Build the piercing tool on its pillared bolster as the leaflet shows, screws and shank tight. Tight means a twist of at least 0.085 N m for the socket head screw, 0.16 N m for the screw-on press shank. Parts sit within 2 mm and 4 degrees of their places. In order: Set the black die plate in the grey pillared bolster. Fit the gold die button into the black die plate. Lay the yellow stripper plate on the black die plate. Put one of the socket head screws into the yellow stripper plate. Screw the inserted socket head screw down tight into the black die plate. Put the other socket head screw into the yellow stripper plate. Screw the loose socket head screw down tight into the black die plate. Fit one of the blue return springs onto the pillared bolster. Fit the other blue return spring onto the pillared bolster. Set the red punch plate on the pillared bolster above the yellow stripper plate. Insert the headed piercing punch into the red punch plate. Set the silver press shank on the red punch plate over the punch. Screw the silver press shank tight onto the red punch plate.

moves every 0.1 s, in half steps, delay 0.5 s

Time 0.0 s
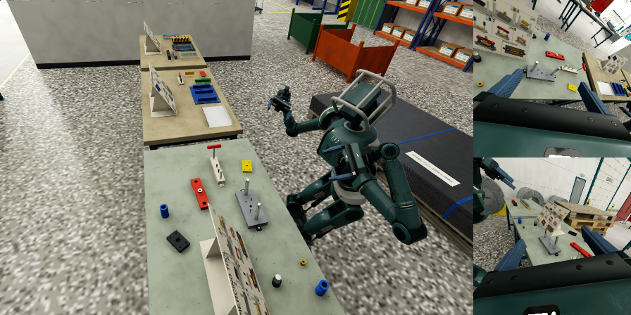C541 R564670546476507403411459519110e608734608 L598658431414549511492466594110e670686382

hold
R500494500 L500494500
R500480500e498480501 L500480500e498480501
R500464500e500464500 L500464500e500464500
R500454500e500456500 L500454500e498454499
R500454500e498456501 L500454500e498454499
R500460500e500460500 L500460500e500460500
R500474500e506470498 L500474500e507472502
L500490500e509488504
R500498500 L500498500
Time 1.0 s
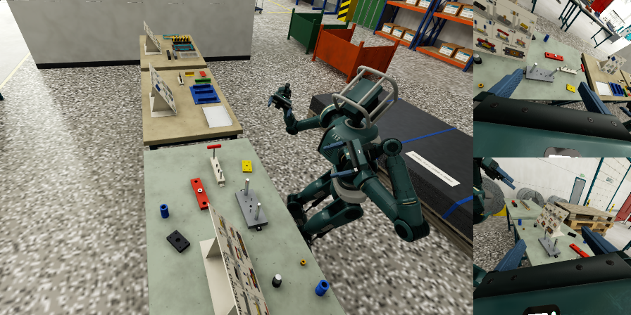C541 R564664546476507403411459519110e608729608 L598652431414549511492466594110e670682382

hold
R500498500
hold
B501499500
B507496498
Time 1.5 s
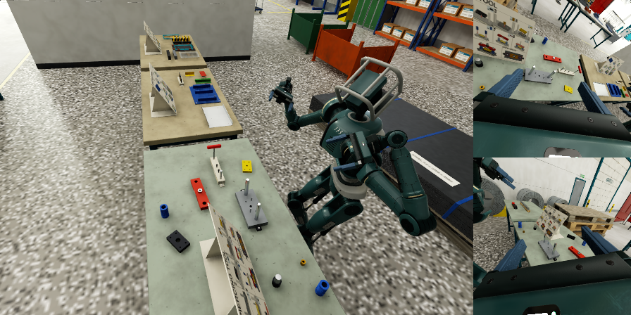C541 R564657546476507403411459519110e608720608 L598645431414549511492466594110e671673382

B517490495
B528483491
B537477488
B544473486
B550470485
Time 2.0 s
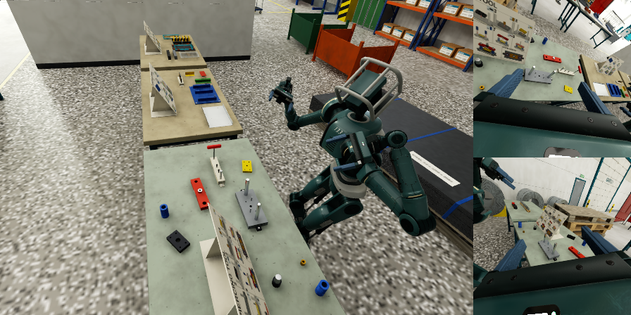C541 R564657546476507403411459519110e608721608 L598645432413549511492466594110e670673382

B553468484
B553467483
B552468484
B548471485
B543474486
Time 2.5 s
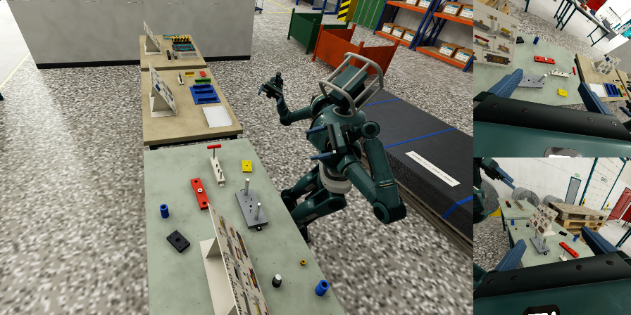C541 R548657563472507404412459523110e596720622 L577644448414549514496466594110e650673393

B536478488
B527483492
B517490495
hold
hold
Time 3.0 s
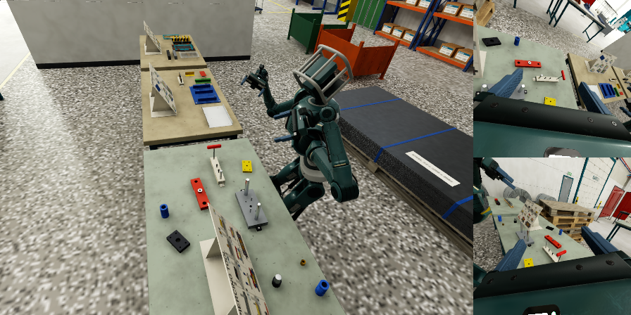C541 R524657590466507406413459528110e576720646 L547645473415549520502466594110e616673414

hold
hold
hold
hold
hold
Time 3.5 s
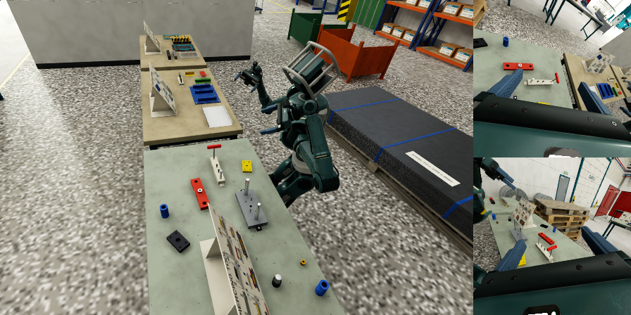C541 R517657600464507407414459530110e568720657 L536645483416549521504466594110e601673424

L483516484499496498500
L462532469496490495500
L447546455496486493500
L438556445496482493500
L435560440496480493500
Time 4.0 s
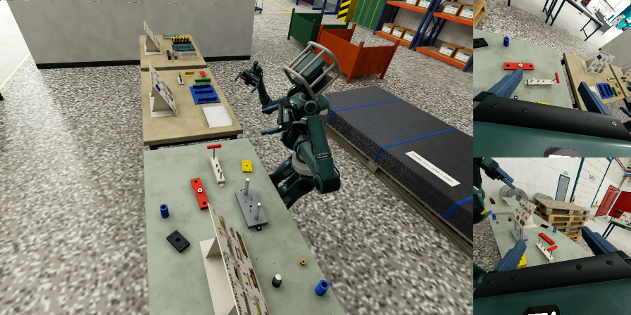C541 R517657600464507407414459530110e568720657 L536644482416549521504466594110e602673424

L432560438493480491500
L432560438493480491500
L433560440493480491500
L434562438495478491500e479482492
L434562438495478491500
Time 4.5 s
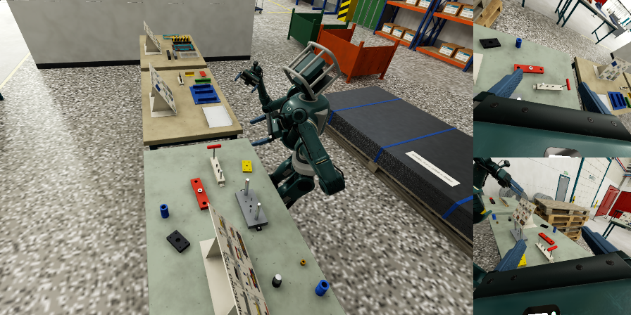C541 R517657600464507407414459530110e568720657 L522657470417555508489469594110e609675426

L434560438493478491500
L435560440493478491500
L435562440495478491500
L436562437495478491500
L436562437493478491500
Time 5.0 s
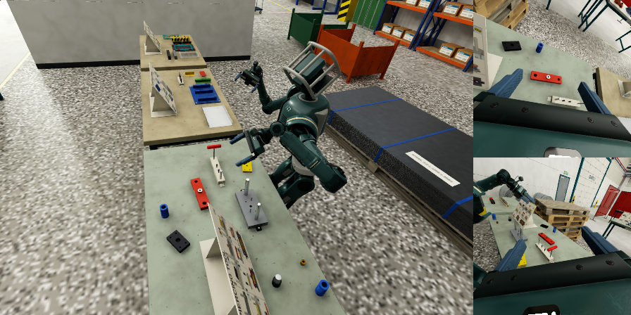C541 R517657600464507407414459530110e568720657 L503674453423563490468476592110e605670425

L438562437493478491500
L441564438493476490500
L442564437493476490500
L442566437495478491500
L445568439495478491500
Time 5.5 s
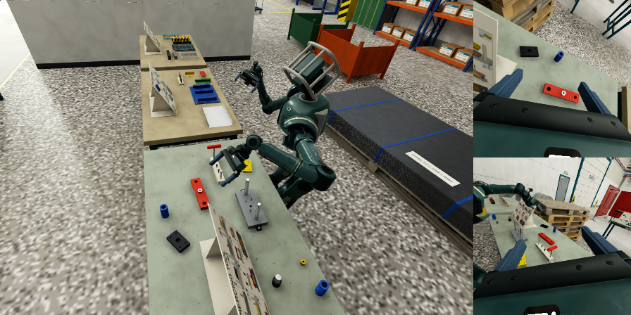C541 R517657600464507407414459530110e568720657 L486691435433568471449484584110e591667423

L445572441494482493500
L449576444496484495500
L453578447496488495500
L454580449497492497500
L457584452499494498500
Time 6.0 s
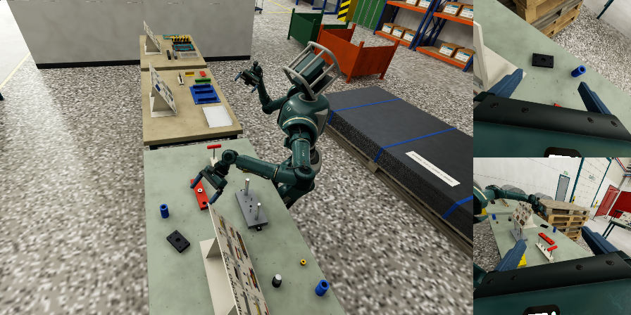C541 R517657600464507407414459530110e568720657 L472707420446572457432494573110e575668423

L463582457
L469568465e456520521
L479548477
L488522489
L497508497
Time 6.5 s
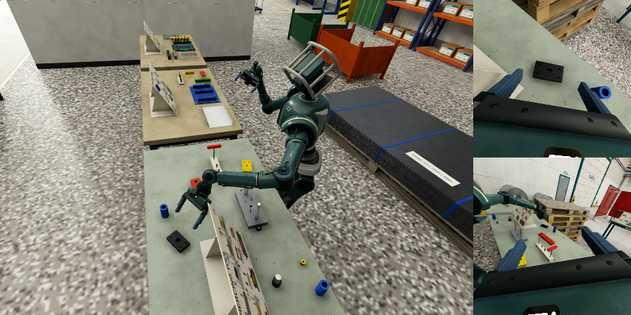C541 R517657600464507407414459530110e568720657 L458731403456573448424500565110e555677429

hold
hold
L493514491498500501500
L489526482
L489532484
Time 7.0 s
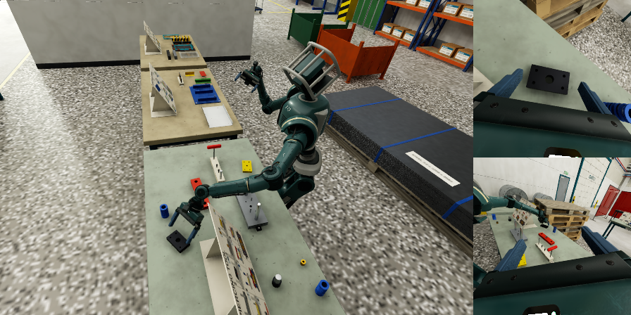C541 R517657600464507407414459530110e568721657 L453742397456573448424500565110e549680432

L495532489
L499528496
L500524500
L500514500
hold
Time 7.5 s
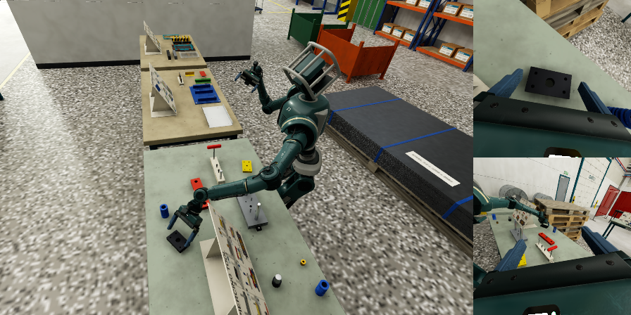C541 R517657600464507407414459530110e568721657 L451746395456573448424500565110e546682434

hold
hold
L500500500500500500460
L500500500500500500460
L500500500500500500460
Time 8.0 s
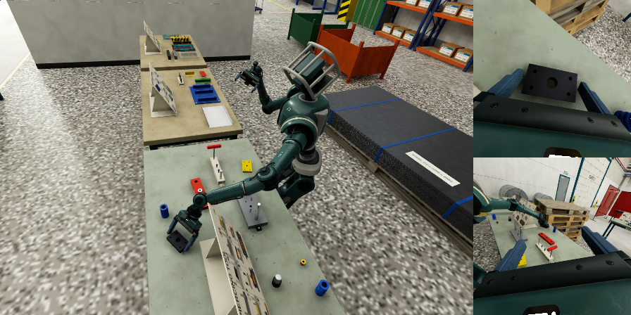C541 R517657600464507407414459530110e568721657 L451751394455572447424500565110e544685436

L500500500500500500460
L500500500500500500490
L500500500500500500490
L500500500500500500490
hold
hold
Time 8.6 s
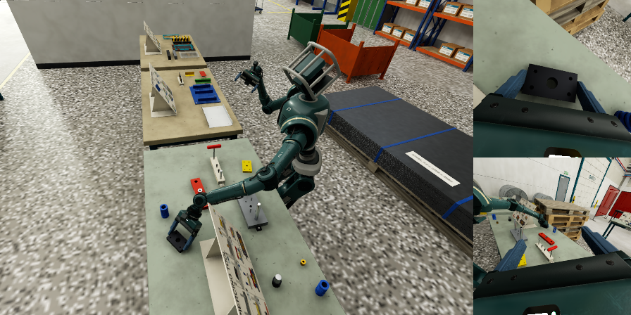C541 R517657600464507407414459530110e568721657 L451751394455572447424500565096e544685436

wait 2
L500476506500502500500
L501452516500504500500
L500432544500514500500
L502426572500522500500
L504428586499526502500
L503432584499526502500
L502432587501526502500
L502430587501526502500
L504432586500528500500
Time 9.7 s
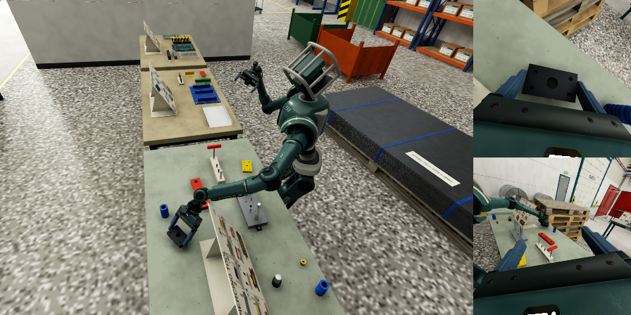C541 R516657600464507407414459530110e568721657 L451744399454573450427501568096e548681433

L504432586500528500500
L504432586501526502500
L503430589501526502500
L504432586501526502500
L503434584501526502500
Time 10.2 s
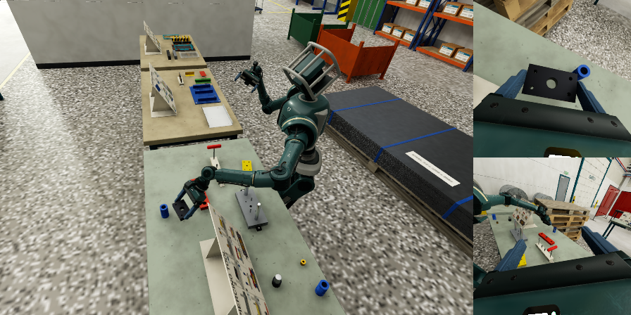C541 R516657600464507407414459530110e568721657 L452726422443573463446500584096e556676428

L502446566501520502500
L501460548501516502500
L501480525
L501488510
hold
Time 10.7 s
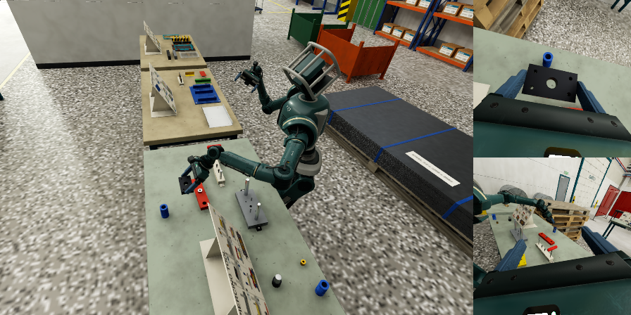C541 R516657600464507407414459530110e568721657 L453708448435574480471500596096e556673428

hold
L502496499
hold
hold
L504496499
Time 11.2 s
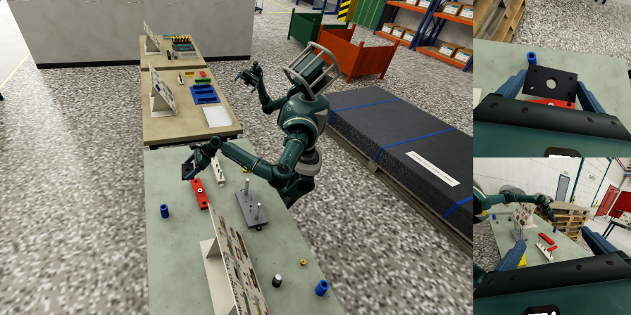C541 R516657600464507407414459530110e568721657 L453702456434573486480500598096e555673429

L504496499499500502500
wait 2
L501494502
B499500503
B497498510
B495495521
B492491533
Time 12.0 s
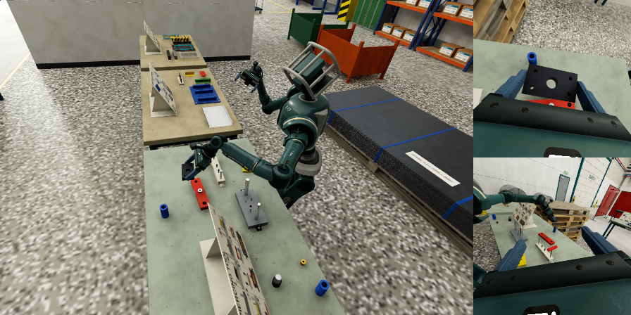C541 R516657600464507407414459530110e568721657 L453702456433573486480500598096e555673429

B490489544
B488487553
B486485560
B484482567
B483481572
B483481575
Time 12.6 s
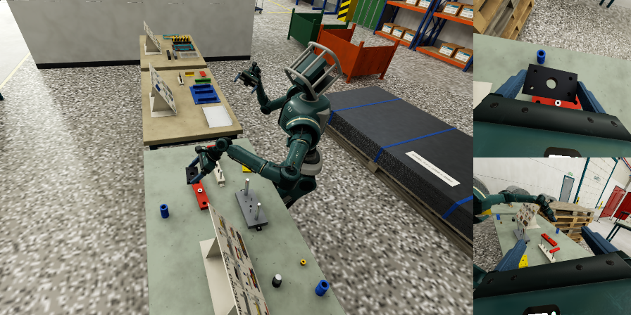C541 R516657595471507404412459523110e562721655 L464702446434573481472500596096e571673427

B483480577
B483480577
B483481575
B484482572
B485483567
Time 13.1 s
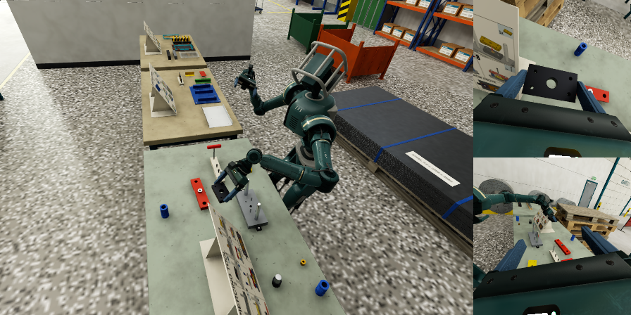C541 R519657579496507400409459501110e548721648 L505702422441573465449500586096e615673429

B487484559
B488487550
B490489542
L500496500500500500500 B493492532
B496495521
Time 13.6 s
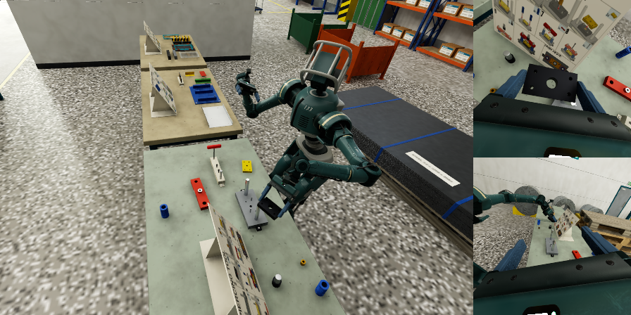C541 R526657561524507403412459475110e534721635 L558702406453573450427500568096e660673445

B498498509
hold
L501496502
hold
hold
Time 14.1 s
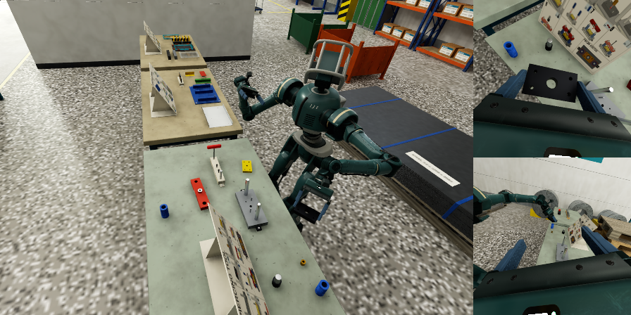C541 R532657552539507408417459462110e529721629 L588702405462573443417500556096e679673457

L482502524500508500500
L462508548500518500500
L441512569498528501500
L431516580498532501500
L427518587500534500500
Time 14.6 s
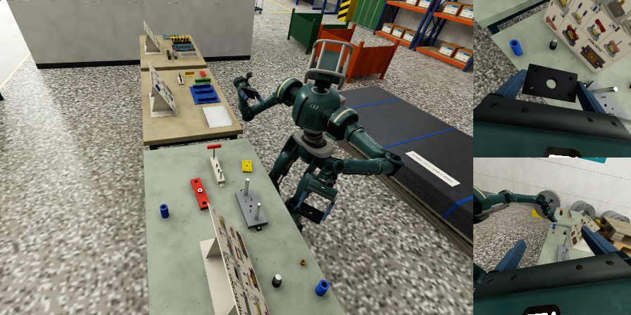C541 R532657552540507409418459460110e529721628 L590702405463573443416500555096e681673458

L429518587501534502500
L429518587501534502500
L429518587500534500500
L431516586500534500500e454510490
L434516583501534502500e452508493
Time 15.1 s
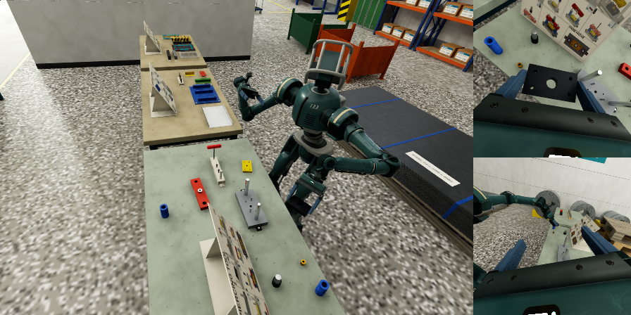C541 R532657552541507409418459460110e529721628 L576706421452573452430501572096e675675456

L447510567499528502500e459508495
L464506548499518502500
L484502523500508500500
L496498507
hold
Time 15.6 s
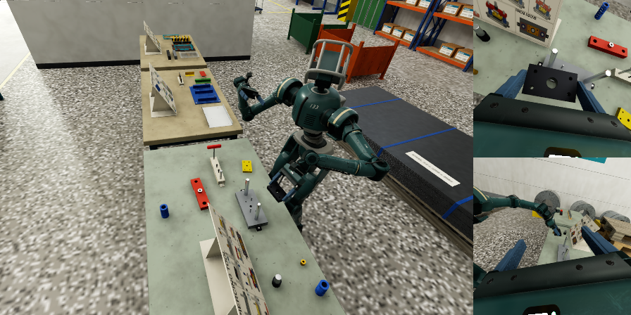C541 R532657552541507409418459460110e529721628 L558712442440573468454500589096e665679454

hold
hold
hold
hold
L500494500
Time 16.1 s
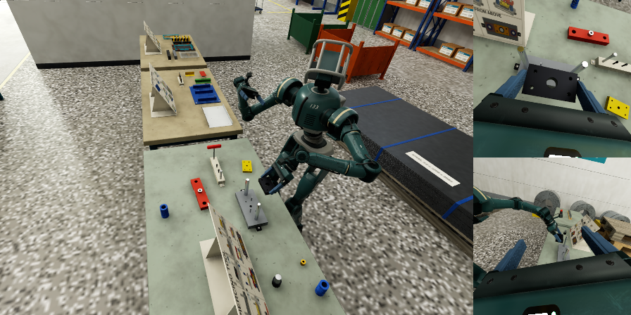C541 R532657552541507409418459460110e529721628 L549714452436573478468501595096e657680453

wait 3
L487510498
L473528491501502502500
L459546487
L451556483499500502500
L449560483
L454560486
L468546490
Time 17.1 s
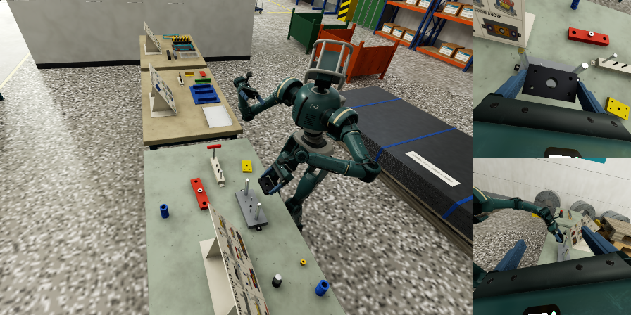C541 R532657552541507409418459460110e529721628 L547715452435573477468501595096e656681453

L482532495
L493514498
hold
hold
hold
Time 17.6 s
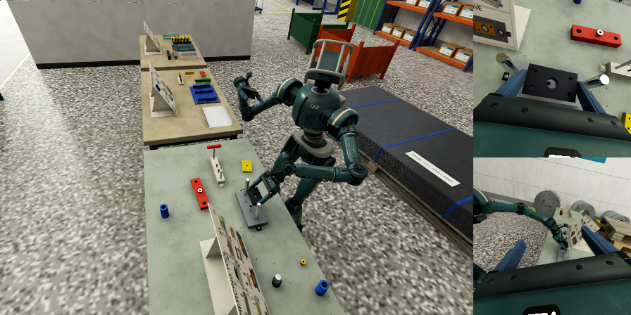C541 R532657552540507409418459460110e529721628 L535731447435573478468501595096e645688454

hold
L500498500
L501502502499500502500
L502506501
L502506501e502498499
L502506499501500502500e499494498
L500504500
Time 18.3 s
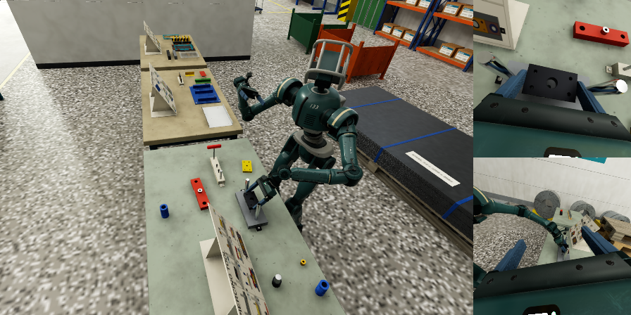C541 R532657552541507409418459460110e529721628 L532736446435572478468501595096e642691455

L502504499
L501506502
L501510502
L501508502
L500506500
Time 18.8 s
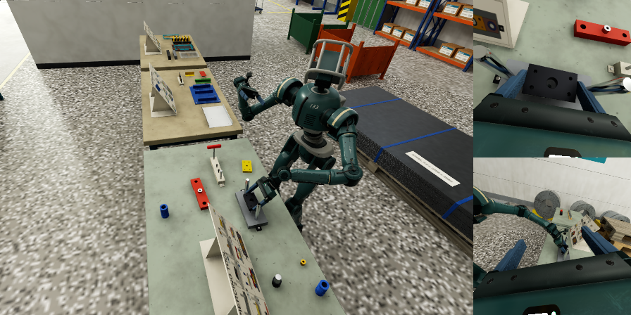C541 R532657552541507409418459460110e529721628 L532739446434572478468501595096e642691455

L500506500
L501506502
L501506502
L500506500
L500506500
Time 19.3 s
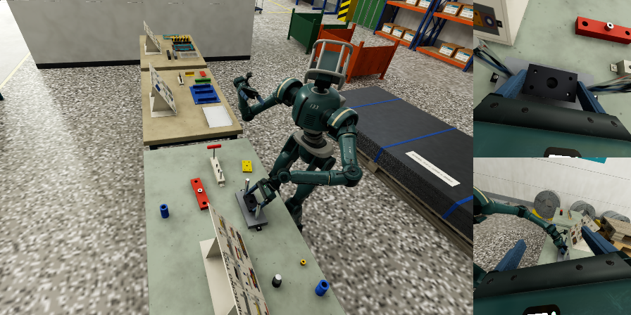C541 R532657552541507409418459460110e528721628 L532741446434572477468501595096e642692455

L501504502
L501506502
L501504502
L500502500
hold
